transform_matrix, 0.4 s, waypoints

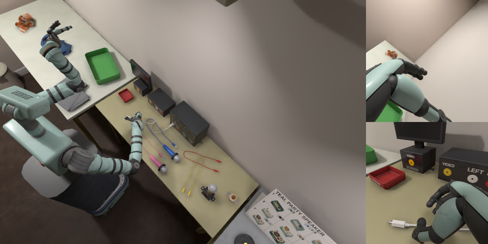R 513 -81 54, -7 69 -72, 100 3 -7, 14, tips 14 20 91, 14 58 92, 5 37 62. L 484 258 688, 100 9 -1, 9 -98 15, 81, tips 13 10 103, 18 -89 104, 3 -89 105. Base. Camera 36 -788 1464, 41 24 -88, 59 -81 6
right matrix: 0.027 0.997 -0.066 0.513 0.722 0.026 0.691 -0.081 0.691 -0.067 -0.720 0.054; gripper: 0.014; thumb: 0.014 0.020 0.091; index: 0.014 0.058 0.092; middle: 0.005 0.037 0.062
left matrix: -0.006 0.089 0.996 0.484 0.154 -0.984 0.089 0.258 0.988 0.154 -0.008 0.688; gripper: 0.081; thumb: 0.013 0.010 0.103; index: 0.018 -0.089 0.104; middle: 0.003 -0.089 0.105
base: 0.000 0.000 0.000

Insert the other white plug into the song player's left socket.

right matrix: -0.131 0.974 -0.183 0.505 0.705 0.221 0.674 -0.053 0.697 -0.041 -0.716 0.027
left matrix: -0.006 0.089 0.996 0.484 0.152 -0.984 0.089 0.258 0.988 0.152 -0.008 0.688
